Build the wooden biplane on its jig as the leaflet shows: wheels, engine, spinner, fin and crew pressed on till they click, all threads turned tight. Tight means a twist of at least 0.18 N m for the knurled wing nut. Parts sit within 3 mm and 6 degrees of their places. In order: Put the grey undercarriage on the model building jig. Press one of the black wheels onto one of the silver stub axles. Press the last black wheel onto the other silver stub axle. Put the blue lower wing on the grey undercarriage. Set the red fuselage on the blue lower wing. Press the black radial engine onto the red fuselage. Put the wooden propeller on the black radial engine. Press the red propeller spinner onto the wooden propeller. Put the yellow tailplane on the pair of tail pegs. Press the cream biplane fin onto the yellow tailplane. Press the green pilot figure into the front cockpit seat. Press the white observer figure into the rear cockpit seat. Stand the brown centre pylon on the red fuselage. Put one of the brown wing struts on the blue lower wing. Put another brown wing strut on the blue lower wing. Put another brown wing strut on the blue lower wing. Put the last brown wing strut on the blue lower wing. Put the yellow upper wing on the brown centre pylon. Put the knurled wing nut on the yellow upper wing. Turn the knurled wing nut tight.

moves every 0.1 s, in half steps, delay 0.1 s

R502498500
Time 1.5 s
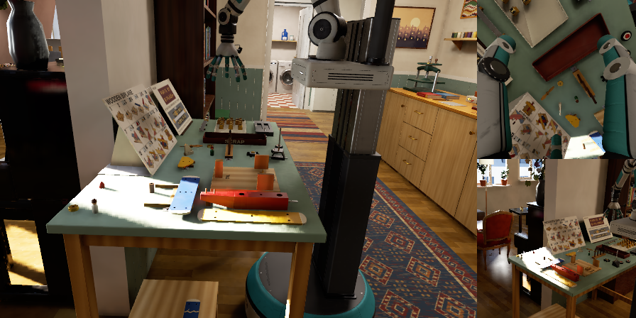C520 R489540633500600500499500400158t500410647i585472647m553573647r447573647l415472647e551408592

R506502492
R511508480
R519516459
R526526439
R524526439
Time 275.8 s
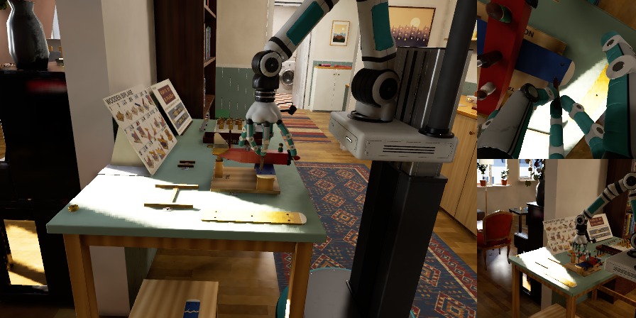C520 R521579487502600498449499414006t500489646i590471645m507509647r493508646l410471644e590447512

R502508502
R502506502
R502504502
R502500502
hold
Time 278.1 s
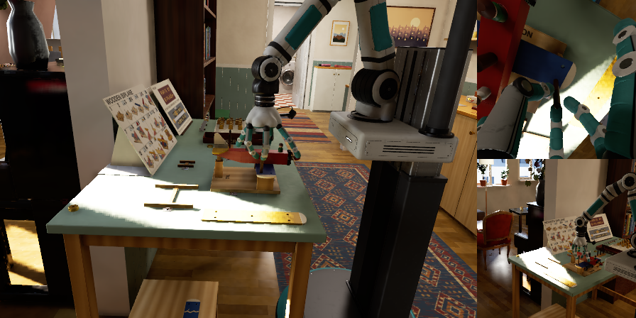C520 R521582487502600498449499414021t500481646i604466637m511515647r489515646l396466636e588447511

R502494502i507498494l495498496
R500486502l496498496
R500474502
R502462504
R502460504
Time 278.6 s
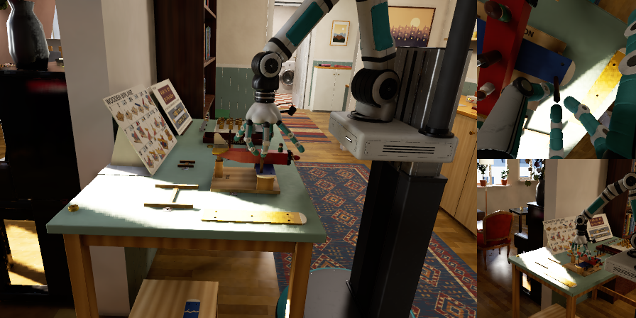C520 R521578487502600498449499414022t500481646i612464630m511515647r489515646l388463629e590447512

R500468502
R500480502i501500499
hold
hold
hold
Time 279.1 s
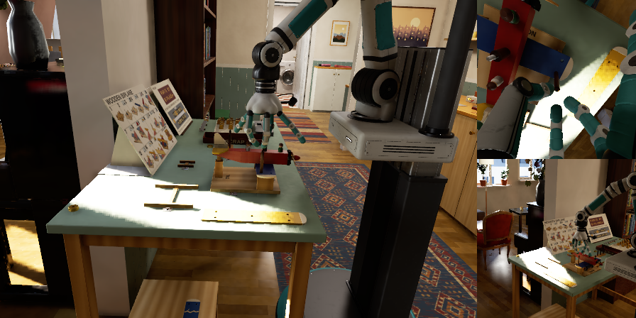C520 R521573487502600498449499414022t500481646i613464629m511515647r489515646l388463629e594445514

R500486508
R499474516500502500500
R493478538500504500500
R486490563500504500500
R477496591500506500500
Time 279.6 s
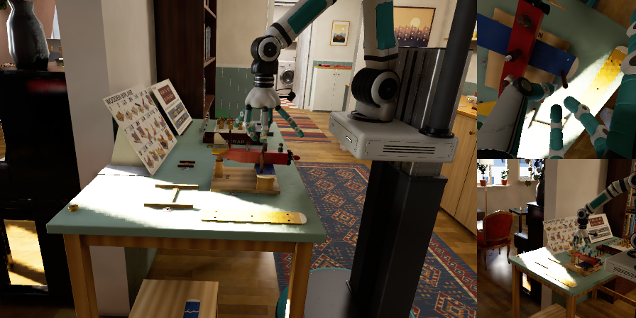C520 R519569493502600498447499415022t500481646i613464629m511515647r489515646l388463629e596445515

R474498611502508500500
R472500621502510502500
R470498623502510502500
R470498623502510500500
R470500623504510500500
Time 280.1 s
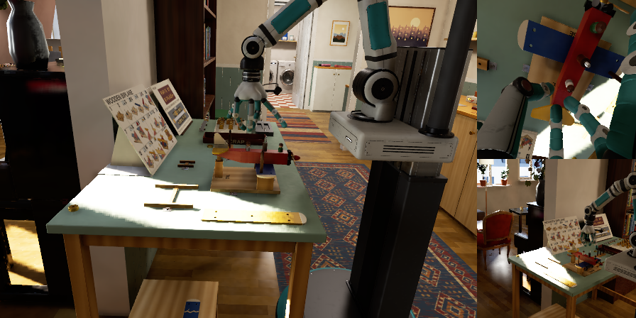C520 R511569523501600498441499419022t500481646i613464629m511515647r489515646l388463629e593445520

R470502623504510502500
R470506623502510502500
R470516623502510502500
R470526621504510500500
R470534617504508500500
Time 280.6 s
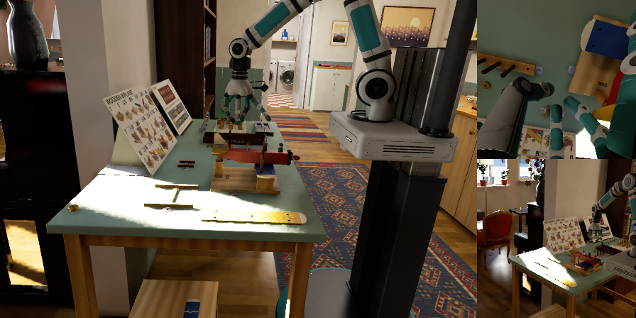C520 R502571556500600498433499425022t500481646i613464629m511515647r489515646l388463629e582449529

R472542611502508502500
R479544593502508502500
R484542571502506502500
R489538542
R497534518
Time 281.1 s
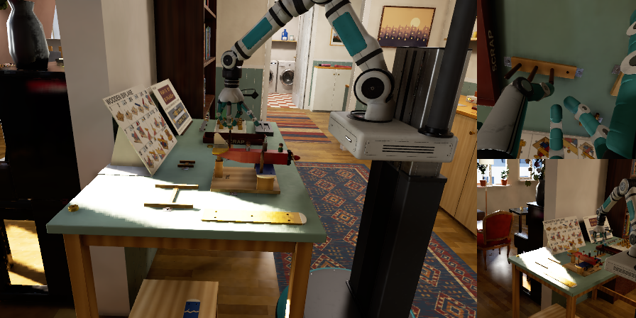C520 R495583581500600499429499430022t500481646i613464629m511515647r489515646l388463629e569458543

R500520504
R502506500502502500500
hold
hold
hold
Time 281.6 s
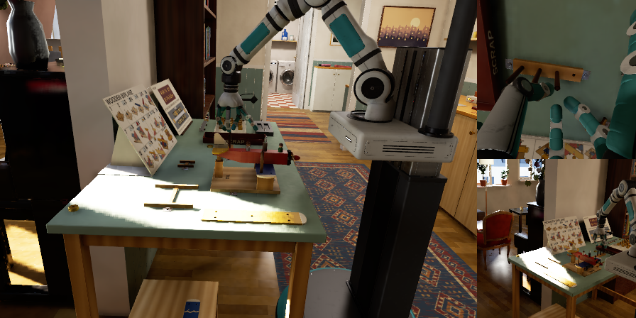C520 R495587582500600500428500431022t500481646i613464629m511515647r489515646l388463629e566461545

hold
R502498498
hold
R502498498
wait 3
R502508500
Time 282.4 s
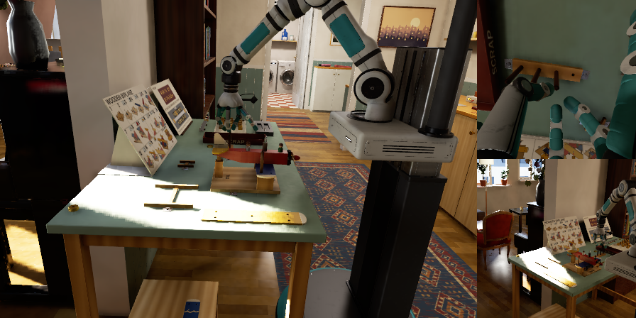C520 R495587582500600500428500431022t500481646i613464629m511515647r489515646l388463629e566461545

R502522500
R502536500
R504542500
R504534500
R502522500
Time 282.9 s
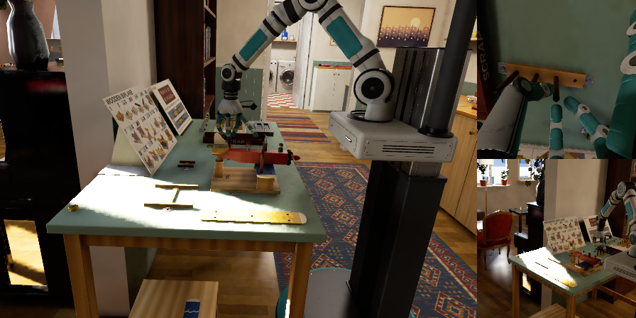C520 R495595582500600500428500431022t500481646i613464629m511515647r489515646l388463629e563464546

R502510500
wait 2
Rt500501500m499499500r501499500
Rt500504500m497496500r503497500
hold
Rt500504500m497496500r503496500
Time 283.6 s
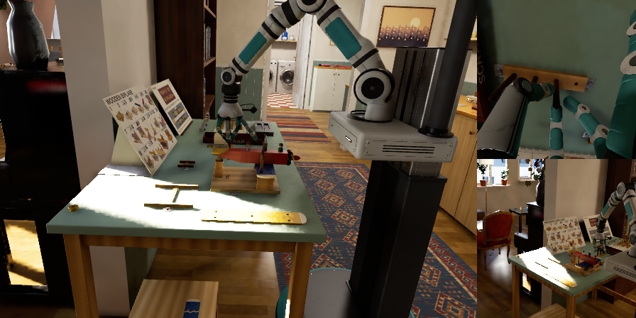C520 R495597582500600500428500431019t500482646i613464629m510514647r489514646l388463629e561465547

Rt500504500m497496499r503496500
Rt500504500m497496500r503496500
Rt500504500m497496500r503496500
Rm497496500r503495500
Rt500502499i500500501m498498498r501498498
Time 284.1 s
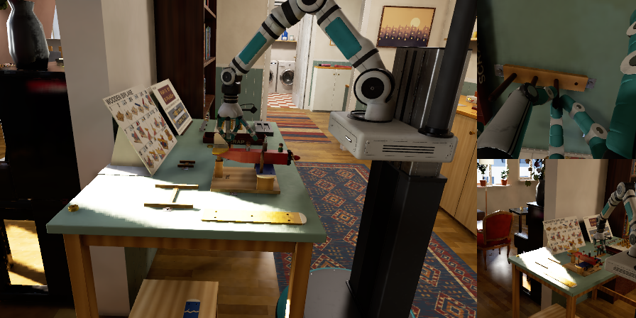C520 R495597582500600500428500431008t500488647i613464629m507509647r493510647l388463629e561465547

Rt500505496i498500502m497496496r503496496l501501502
Rt500507495i494502505m496496495r504496495l504502504
Ri494502505m496496497r504496497l506502505
Rt500506497i494502505r504495497l506502505
R502492500i494502505m497495497l506502505
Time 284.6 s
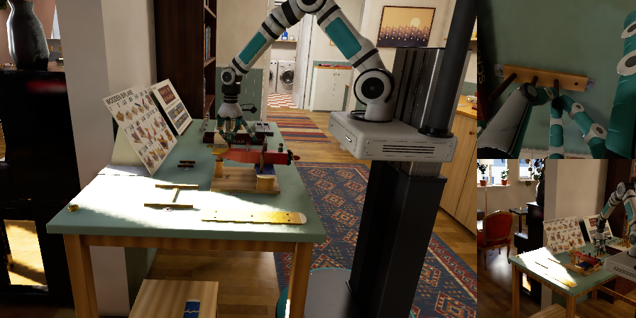C520 R495597582500600500428500431006t500489646i608465633m506508646r494509646l391465632e561465547

R502486500i494502505l506502505
R502476500i494502504l506502504
R502468500i494502504l506502504
R502468500i493502504l507502504
R502476500i493502504l507502504
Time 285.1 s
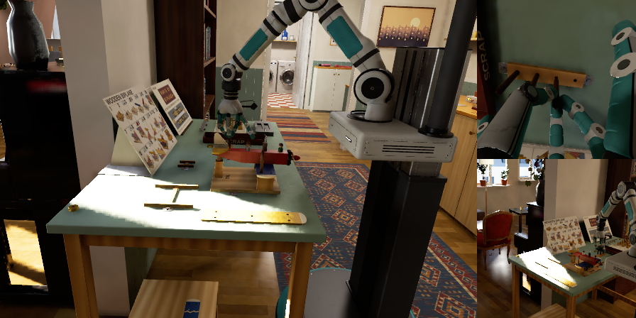C520 R495592582500600500428500431006t500489646i600468639m506508646r494509646l400468639e563463546

R500486500i493502504l507502504
Ri494502503l507502504
hold
hold
R506486488500496500500
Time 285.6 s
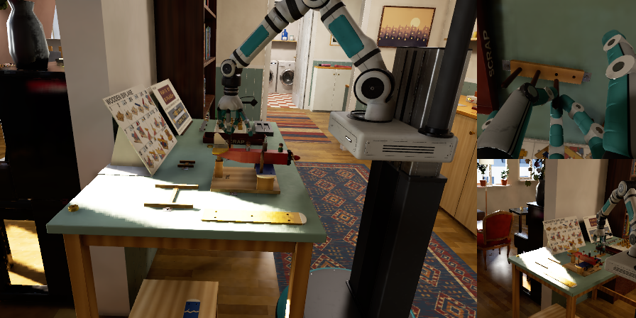C520 R495589582500600500428500431006t500489646i591471644m506508646r494509646l410471645e565462545

R511468476500494500500
R518442455500490502500
R524422437500486500500
R527410423500482500500
R529410417500480500500
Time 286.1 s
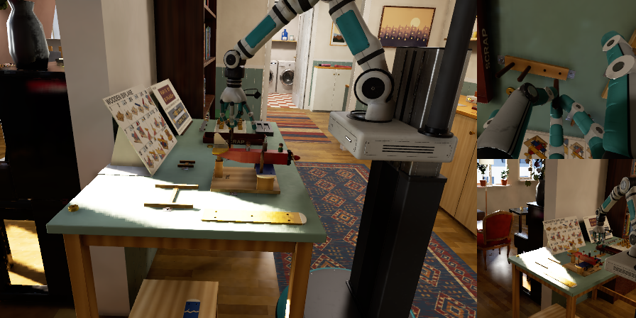C520 R498578573500600500434500425006t500489646i590471645m506508646r494509646l411471645e573455538

R533418409500478500500
R537428401500476498500
R538444393498474498500
R540458389498474498500
R542474385500474500500
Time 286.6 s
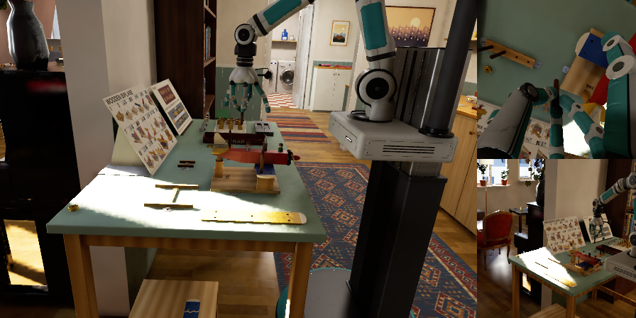C520 R507558547499600501451500413006t500489646i590471645m506508646r494509646l411471645e594445525

R544486380500472500500
R544494380498470498500
R542500381498470498500
R540504385498472500500
R540510389498474500500
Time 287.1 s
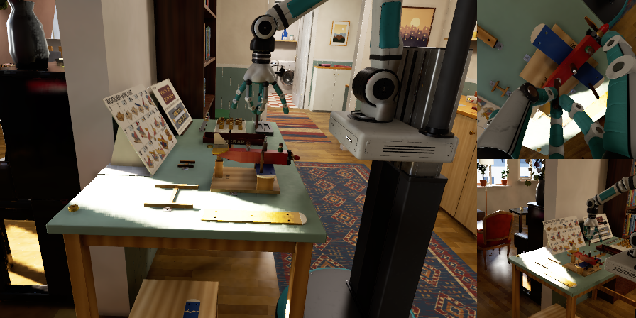C520 R519554515499600502475501403006t500489646i590471645m506508646r494509646l411471645e609443520

R537534403498478498500
R529560419498480498500
R522582437498484498500
R516590453498488500500
R509574474
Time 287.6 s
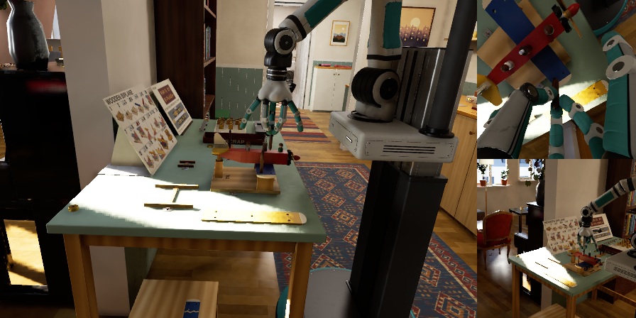C520 R528566490499600502495502400006t500489646i590471645m506508646r494509646l411471645e605443517

R506550490498498500500
R504524500
R502506502
hold
hold
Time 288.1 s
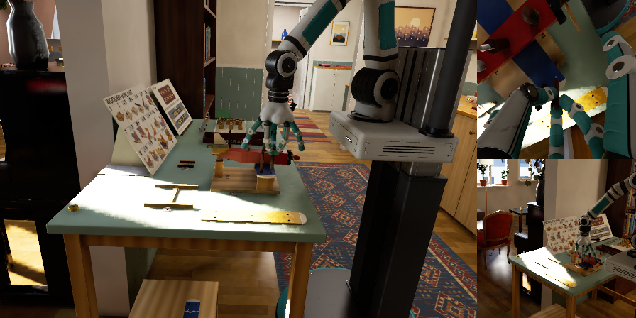C520 R529578486499600501498501400006t500489646i590471645m506508646r494509646l411471645e598445514

hold
hold
R500500504
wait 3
R502502502
R502508504500500502500
R502510504
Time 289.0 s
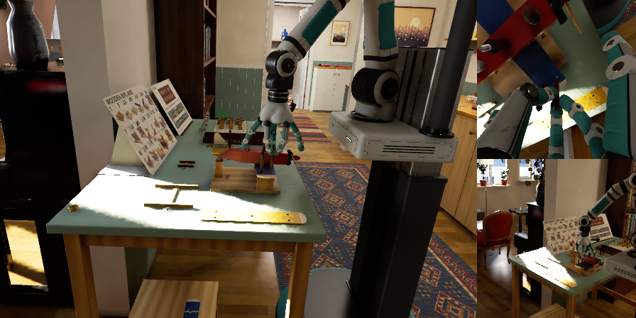C520 R529579486499600501498501400006t500489646i590471645m506508646r494509646l411471645e597445513

R502508502t500507497m497496498r502495497
R502508502
R502506502
R502504502
hold
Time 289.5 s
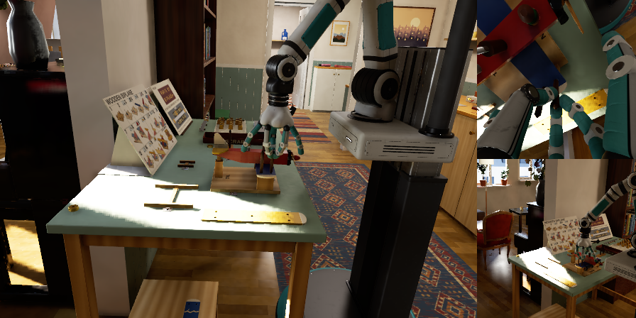C520 R529581487498600501498501400006t500489646i590471645m506508647r493509647l411471645e596445513

hold
hold
R500500502
R500502502
R502502502
R502500502
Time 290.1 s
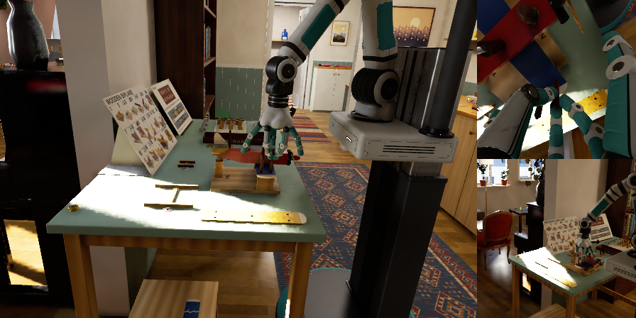C520 R529582486498600501498501400006t500489646i590471645m506508647r493509647l411471645e595445512

Rr504495497
hold
Rt500505497m497496498r503496498
Rt500502499m499499499r501498499
Rt500499500m500500499r499500500
